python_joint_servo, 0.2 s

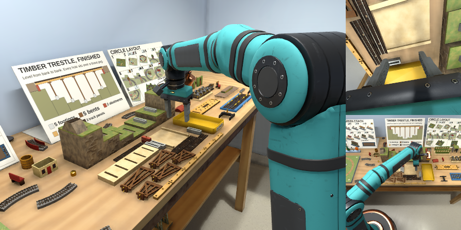R joints -15 9 91 -6 75 53, 750 162 76, 10 -7 -99, 59 80 0, 67. Base. Camera -134 241 445, 92 -6 -38, -7 -100 -1
arm.servo_j([-0.260, 0.162, 1.596, -0.098, 1.306, 0.918])
arm.gripper.move(0.067)
base.move(0.000, 0.000, 0.000)

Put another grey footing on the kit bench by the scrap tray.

arm.servo_j([-0.345, 0.199, 1.530, -0.151, 1.314, 1.011])
